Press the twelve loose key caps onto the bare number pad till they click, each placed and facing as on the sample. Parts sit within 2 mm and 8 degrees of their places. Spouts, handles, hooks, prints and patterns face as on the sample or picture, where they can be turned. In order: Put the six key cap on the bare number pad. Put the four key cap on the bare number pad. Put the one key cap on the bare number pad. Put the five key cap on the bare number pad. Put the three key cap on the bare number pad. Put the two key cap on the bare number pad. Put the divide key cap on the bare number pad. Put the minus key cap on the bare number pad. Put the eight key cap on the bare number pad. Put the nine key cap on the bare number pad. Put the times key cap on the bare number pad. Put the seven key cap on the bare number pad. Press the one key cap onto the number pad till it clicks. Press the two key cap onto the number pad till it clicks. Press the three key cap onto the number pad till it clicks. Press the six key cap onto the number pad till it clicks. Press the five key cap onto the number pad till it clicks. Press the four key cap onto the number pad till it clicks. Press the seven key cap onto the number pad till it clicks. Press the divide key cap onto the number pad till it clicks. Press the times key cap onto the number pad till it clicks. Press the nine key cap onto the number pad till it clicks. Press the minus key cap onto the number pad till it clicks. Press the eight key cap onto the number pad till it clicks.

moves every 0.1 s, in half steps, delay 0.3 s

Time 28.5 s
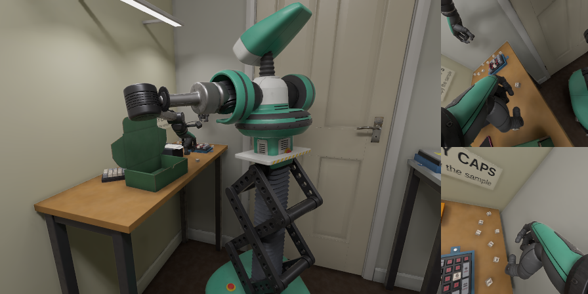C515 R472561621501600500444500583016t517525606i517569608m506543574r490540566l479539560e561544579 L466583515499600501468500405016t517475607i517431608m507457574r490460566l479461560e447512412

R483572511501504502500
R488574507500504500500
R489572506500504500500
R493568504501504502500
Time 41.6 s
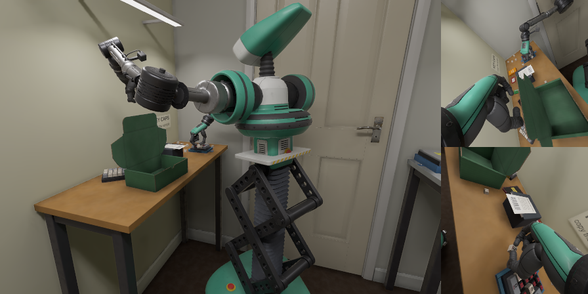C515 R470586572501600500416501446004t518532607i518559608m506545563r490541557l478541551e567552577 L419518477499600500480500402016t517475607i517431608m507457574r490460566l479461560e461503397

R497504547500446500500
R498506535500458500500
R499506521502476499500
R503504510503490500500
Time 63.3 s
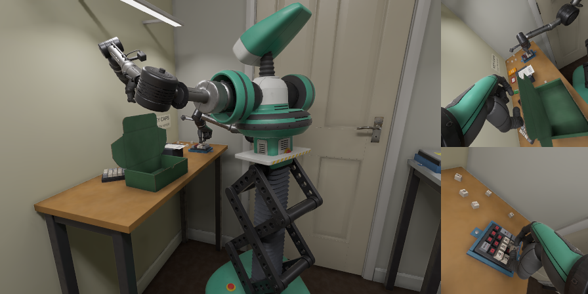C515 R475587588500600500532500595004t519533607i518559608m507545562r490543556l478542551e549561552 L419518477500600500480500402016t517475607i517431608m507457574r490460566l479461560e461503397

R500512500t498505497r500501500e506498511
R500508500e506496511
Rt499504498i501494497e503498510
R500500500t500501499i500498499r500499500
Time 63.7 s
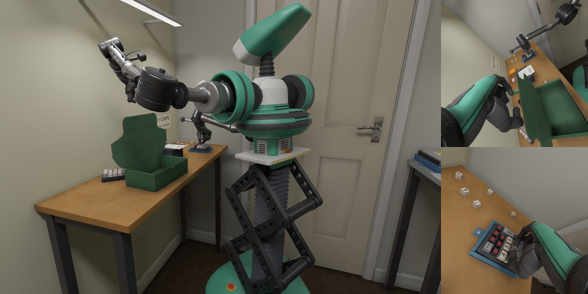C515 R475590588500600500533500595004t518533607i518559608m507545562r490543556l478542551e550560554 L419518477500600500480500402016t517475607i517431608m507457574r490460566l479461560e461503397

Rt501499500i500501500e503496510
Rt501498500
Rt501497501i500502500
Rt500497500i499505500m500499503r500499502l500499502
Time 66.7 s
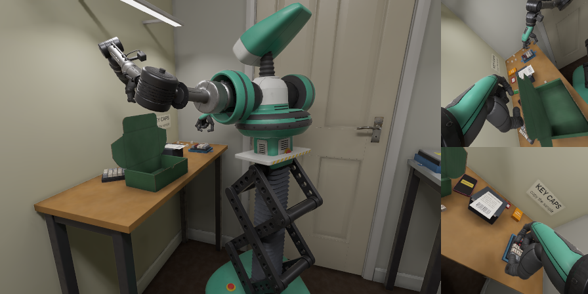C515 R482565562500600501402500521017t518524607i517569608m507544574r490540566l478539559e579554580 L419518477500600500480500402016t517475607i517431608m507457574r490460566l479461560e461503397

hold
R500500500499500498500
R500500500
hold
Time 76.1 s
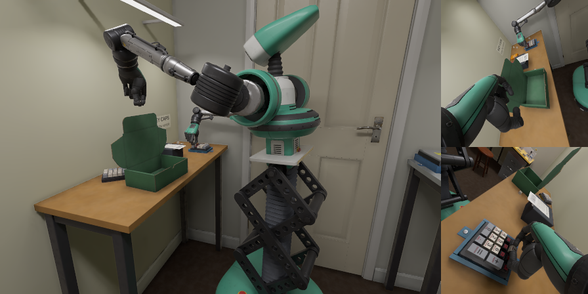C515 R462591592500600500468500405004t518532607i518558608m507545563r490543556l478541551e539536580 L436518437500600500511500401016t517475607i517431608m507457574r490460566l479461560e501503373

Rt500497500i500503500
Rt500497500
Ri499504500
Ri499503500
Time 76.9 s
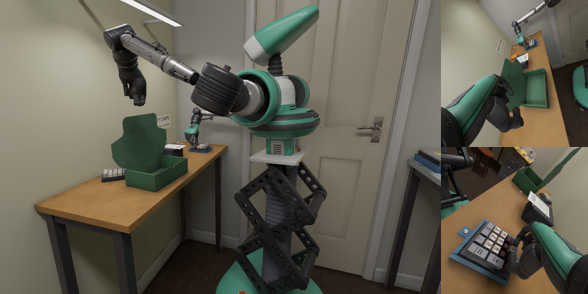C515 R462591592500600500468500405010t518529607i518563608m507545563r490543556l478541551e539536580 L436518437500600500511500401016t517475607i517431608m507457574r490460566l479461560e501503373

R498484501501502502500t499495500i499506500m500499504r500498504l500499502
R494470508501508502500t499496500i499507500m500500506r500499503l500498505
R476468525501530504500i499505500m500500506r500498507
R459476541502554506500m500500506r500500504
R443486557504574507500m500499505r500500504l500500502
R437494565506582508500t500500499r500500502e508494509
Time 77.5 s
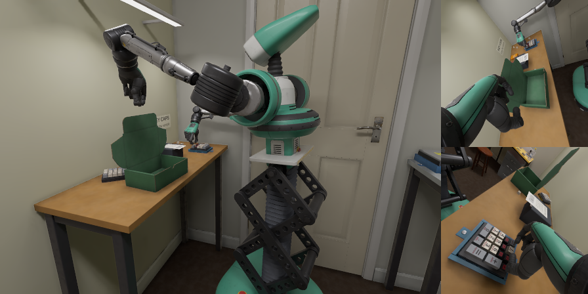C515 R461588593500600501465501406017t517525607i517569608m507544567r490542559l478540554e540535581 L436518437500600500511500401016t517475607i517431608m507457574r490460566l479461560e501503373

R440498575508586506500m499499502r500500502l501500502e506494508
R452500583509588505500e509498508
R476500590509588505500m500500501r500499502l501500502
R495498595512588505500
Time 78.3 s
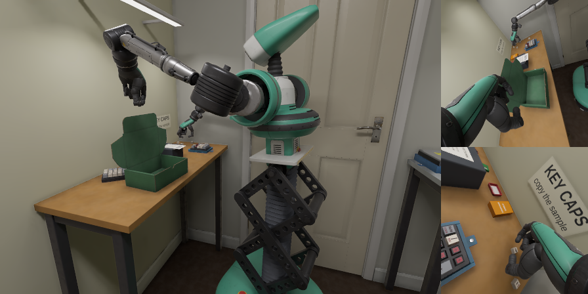C515 R445585622500599513401501490016t517525606i517569608m506543574r490540566l479539559e546536586 L436518437500600500511500401016t517475607i517431608m507457574r490460566l479461560e501503373

R520530546507556496500
R511528522506540498500
R505518509503522497500
hold
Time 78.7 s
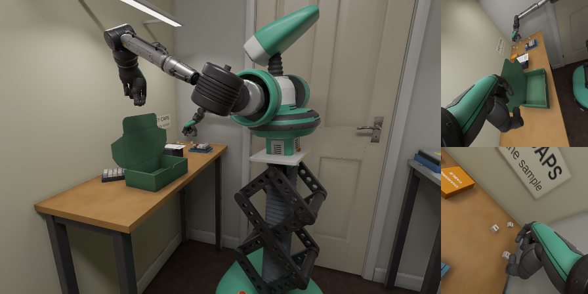C515 R452589637507598517409500541016t517525606i517569608m506543574r490540566l479539559e547537587 L436518437500600500511500401016t517475607i517431608m507457574r490460566l479461560e501503373

hold
R500500500
hold
hold
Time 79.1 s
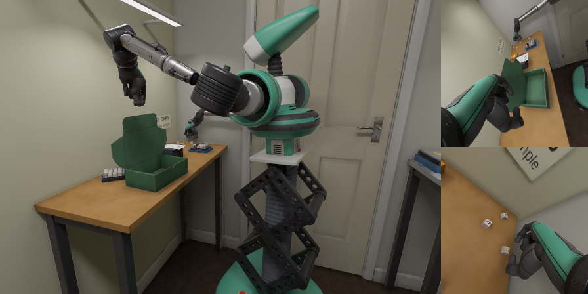C515 R453592639511598517415500553016t517525606i517569608m506543574r490540566l479539559e546537585 L436518437500600500511500401016t517475607i517431608m507457574r490460566l479461560e501503373

R498508494
R495518491i500499499
R498526494500498500500t500502500i500497499m500500499
R500526500i500497500m499500500
R503522503t500501500i500499500
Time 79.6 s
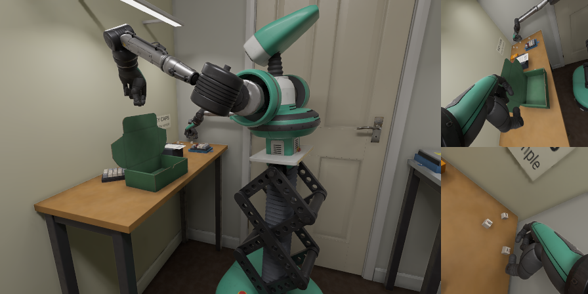C515 R452593638511598517415500553016t517525606i517569608m506543574r490540566l479539559e545538585 L436518437500600500511500401016t517475607i517431608m507457574r490460566l479461560e501503373

R501514502t500504499i500497499m500500498r500500498l500500498
R501506502t501503500i501495500m500500501r500500501l500499500
Rt501504500r500500501l500500501
Ri500496501l500500501
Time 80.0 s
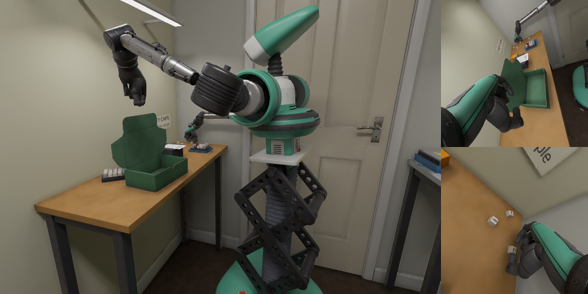C515 R452598639511598518415500552013t517527606i517567607m506543574r490540565l479539559e544539583 L436518437500600500511500401016t517475607i517431608m507457574r490460566l479461560e501503373

Rt500502500i500495500
Rt500502500i501495500
Rt500503501i501495500
Rt500503500i501495500
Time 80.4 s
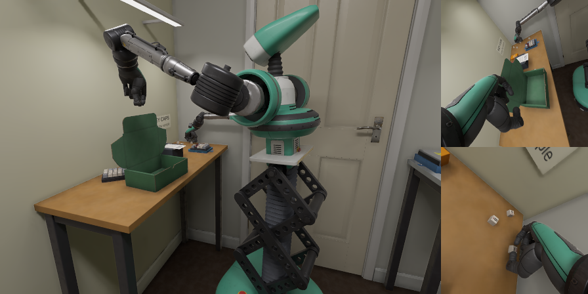C515 R452598639511598518415500552006t518531606i518561608m506543574r490540566l479539560e544539583 L436518437500600500511500401016t517475607i517431608m507457574r490460566l479461560e501503373

Rt500500499i500498498m500500499r500500499
Rt500503498i500496497m500500497r500500498l500500498
Rt501505497i501494496r500500497
Ri501495497m500500497r500500497l501500497
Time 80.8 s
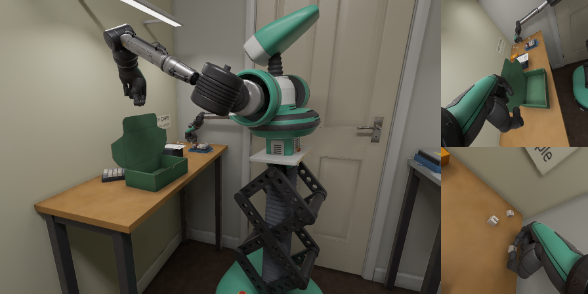C515 R452598639511598518415500552004t518532607i519558609m506543574r490540566l479539559e544539583 L436518437500600500511500401016t517475607i517431608m507457574r490460566l479461560e501503373

Rt500506498i501493497m500500497r500500497
Rt500506497m500500497r500500497l501501498
R500498500m500500497r500500497l501501498
R500484500
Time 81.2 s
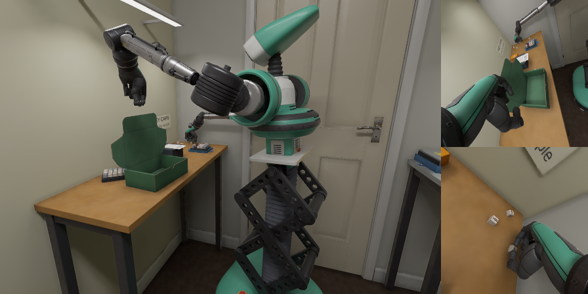C515 R452598639511598518415500552003t518533606i518559608m506543571r490540563l479539557e544539583 L436518437500600500511500401016t517475607i517431608m507457574r490460566l479461560e501503373

R500462497m500500497r500500497l500500498
R499428493498500501500
R499400483497500503500m500500497r499501497l500500498
R494384458495500504500e522476526
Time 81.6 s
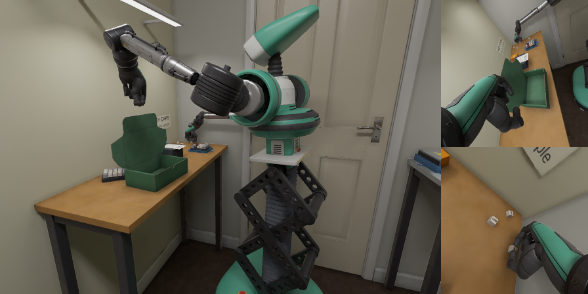C515 R452595638511598518415500552003t518533606i518559609m506543567r491540560l479540554e545538584 L436518437500600500511500401016t517475607i517431608m507457574r490460566l479461560e501503373

R490386431494500502500t499505497m500501498l500501498e517476520
R484408399494500502500
R481438376494500502500m500501498r500501499l500501499
R479468362493500504500
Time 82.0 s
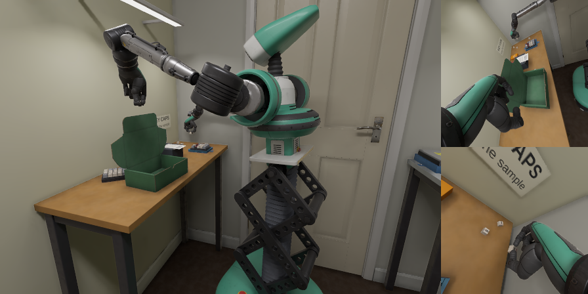C515 R451574631508598515415499552003t518533606i518559609m506544564r490541557l479540552e549534589 L436518437500600500511500401016t517475607i517431608m507457574r490460566l479461560e501503373

R483488356493500504500
R491498354493500501500r500502499
R501500354494500502500
R517500357494500502500e494524484
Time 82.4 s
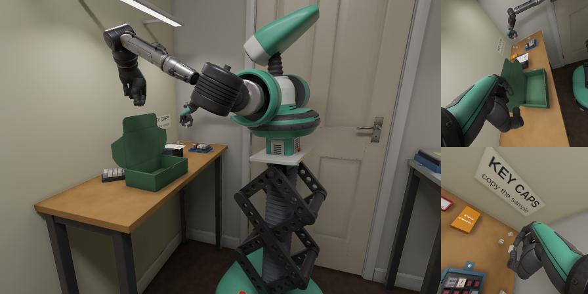C515 R448565605506599511415499552003t518533606i518559609m506545563r490542556l478541551e549537588 L436518437500600500511500401016t517475607i517431608m507457574r490460566l479461560e501503373

R531502358493500504500e499524486
R545500362491500502500
R556502366493500501500
R564502370494500502500
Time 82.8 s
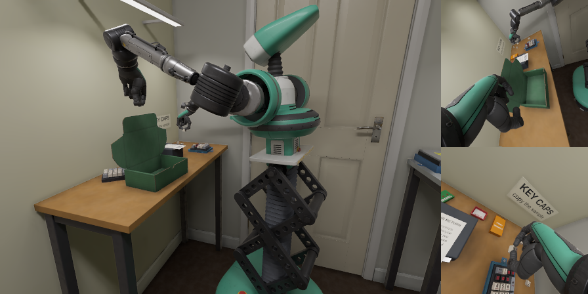C515 R450565576503600508415499553003t518533606i518559609m506545562r490543556l478542551e548542584 L436518437500600500511500401016t517475607i517431608m507457574r490460566l479461560e501503373

R569502373494500502500
R570500383494500502500
R564500398494500499500e494522477
R549502421494500499500e492514481
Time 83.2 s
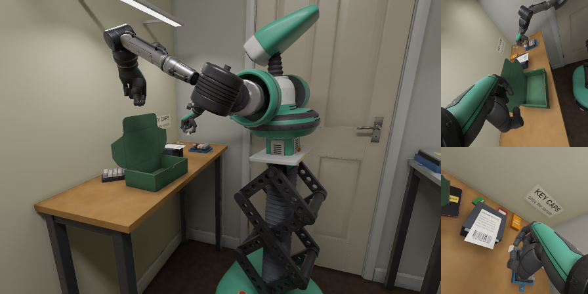C515 R463565549501600503415499553003t518533606i518559609m506545562r490543556l478542551e549549580 L436518437500600500511500401016t517475607i517431608m507457574r490460566l479461560e501503373

R532502445
R516500472
R507500489
hold
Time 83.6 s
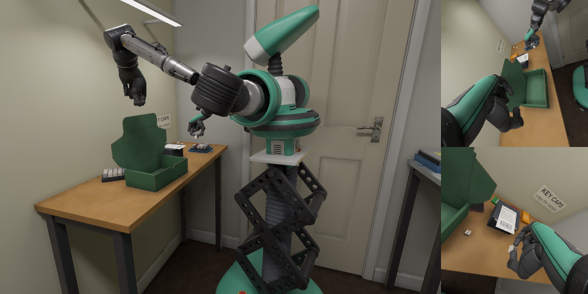C515 R473565533500600500415499553003t518533606i518559609m506545562r490543556l478542551e548553576 L436518437500600500511500401016t517475607i517431608m507457574r490460566l479461560e501503373

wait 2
B499503500
B498510500
B495521499
B493531499
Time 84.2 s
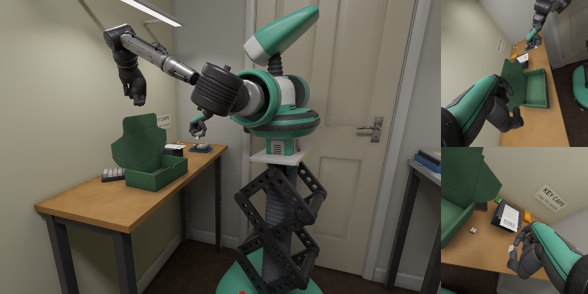C515 R474566531500600500415500553003t518533606i518559609m506545562r490543556l478542551e547553575 L436518437500600500511500401016t517475607i517431608m507457574r490460566l479461560e501503372

B491538499
B490541499
Ri502492495 B490540499
B491535499
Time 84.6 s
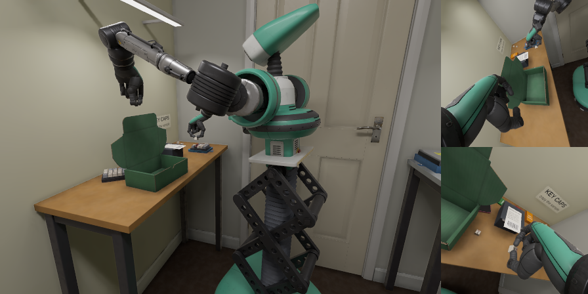C515 R471566524500600500415500553003t518533606i518559609m506545562r490543556l478542551e544553565 L433518429500600500511500401016t517475607i517431608m507457574r490460566l479461560e497503362

B494527499
B496516499
hold
hold
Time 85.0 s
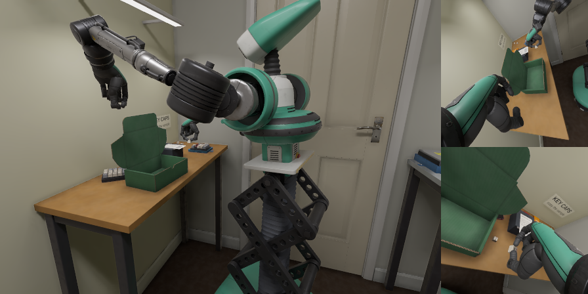C515 R465565508500600500415500553003t518533606i519559609m506545562r490543556l478542551e539553551 L427518413500600500511500401016t517475607i517431608m507457574r490460566l479461560e491503348

hold
hold
hold
hold
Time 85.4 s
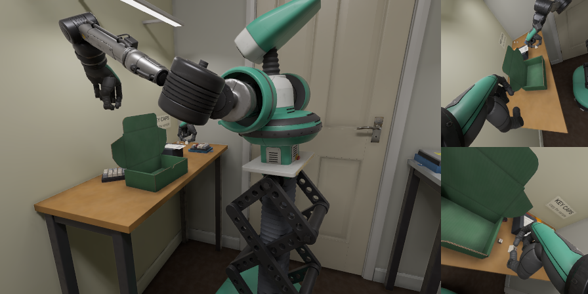C515 R464566506500600500415500553003t518533606i519559609m506545562r490543556l478542551e538553550 L426518411500600500510500401016t517475607i517431608m507457574r490460566l479461560e491503347

hold
hold
hold
hold
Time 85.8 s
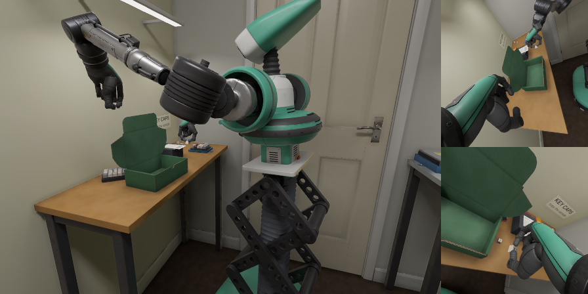C515 R464566506500600500415500553003t518533606i519559609m506545562r490543556l478542551e538553549 L426518411500600500510500401016t517475607i517431608m507457574r490460566l479461560e491503347

R500500516500506500500
R502500537502514499500
R503500573503526497500
R503500601505536496500
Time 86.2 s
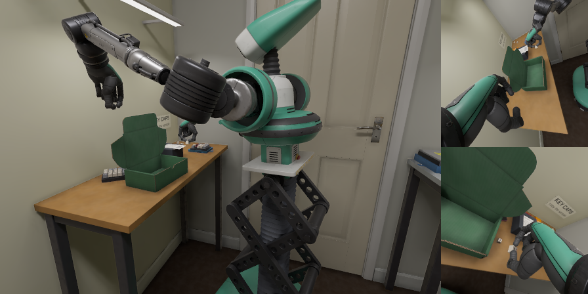C515 R464566506500600500415500553003t518533606i519559609m506545562r490543556l478542551e538553550 L426518411500600500510500401016t517475607i517431608m507457574r490460566l479461560e491503347

R504498624506546495500
R502498635506550495500e520476533
R503498642505552493500e518458544
R503498645505552493500e514444548
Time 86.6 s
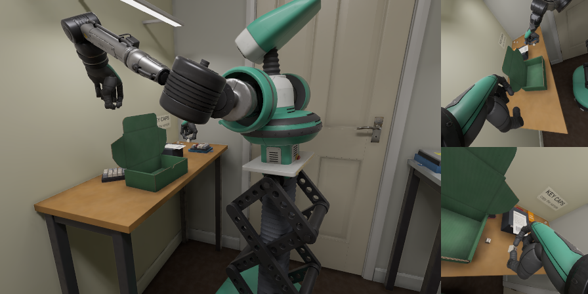C515 R465566522502600502428500569003t518533606i519559609m506545562r490543556l478542551e542552554 L426518411500600500510500401016t517475607i517431608m507457574r490460566l479461560e491503347

R504500644505554493500e509446539
R503502642504552492500e502456527
R503506642504552492500e496466514
R503514642502552493500e487474506
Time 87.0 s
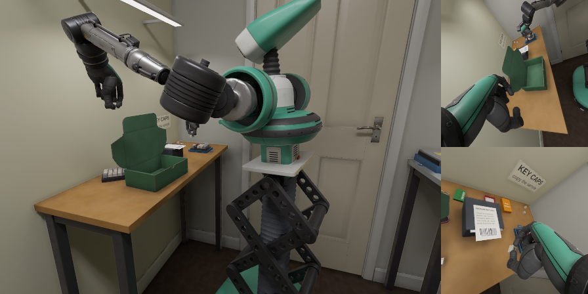C515 R465566550508600503457501590003t518533606i519559609m506545562r490543556l478542551e545543563 L426518411500600500510500401016t517475607i517431608m507457574r490460566l479461560e491503347

R502528641502552493500
R503546632501552492500
R501566608501548492500
R501576580501544494500
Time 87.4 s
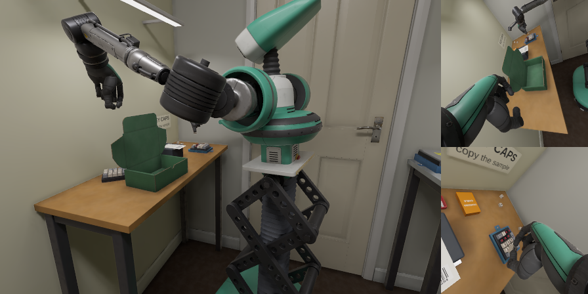C515 R466567579515599500493501600003t518533606i519559609m506545562r490543556l478542551e543537564 L426518411500600500510500401016t517475607i517431608m507457574r490460566l479461560e491503347

R500574544502532496500
R498556520502522499500
R498534504502510499500
hold
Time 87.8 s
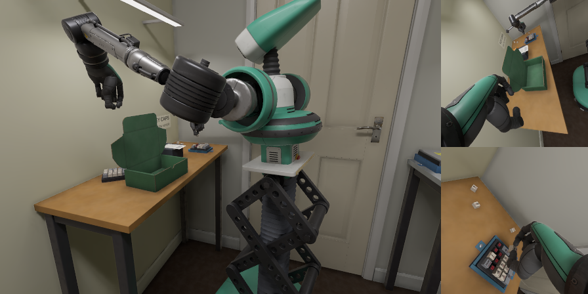C515 R467581600519598494526501597003t518533606i519559609m506545562r490543556l478542551e534535558 L426518411500600500510500401016t517475607i517431608m507457574r490460566l479461560e491503347

hold
hold
hold
R496506501500506500500
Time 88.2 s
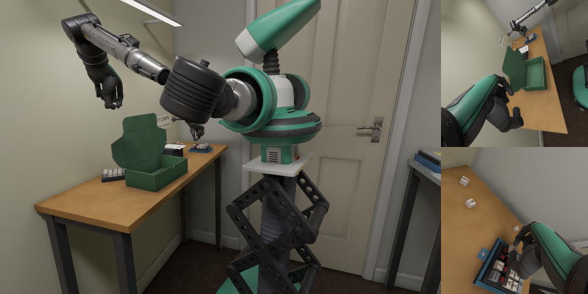C515 R467586601520598493532500595003t518533606i519559609m506545562r490543556l478542551e531535555 L426518411500600500510500401016t517475607i517431608m507457574r490460566l479461560e491503347

R491510502500510500500
R493514501
R497514500
R500514500
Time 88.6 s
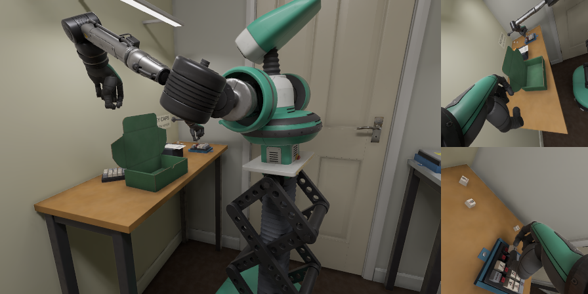C515 R466588601519598492535500594003t518533606i519559609m506545562r490543556l478542551e529534553 L427518411500600500510500401016t517475607i517431608m507457574r490460566l479461560e491503347

R500510500
R500508500
Rt500504498i501494497
Rt500501499i500498499
